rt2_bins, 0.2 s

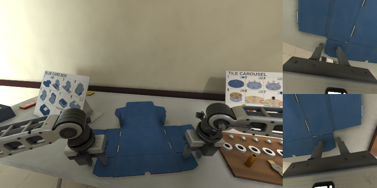R 395 -202 25, 14 10 -99, 6 -99 -9, 45. L 372 161 24, 15 -8 -99, 5 -99 9, 45. Base. Camera 132 -1 409, 91 -1 -42, -1 -100 0

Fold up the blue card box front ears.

0 127 128 127 128 128 128 151 127 128 127 128 128 128 152 128 128 128
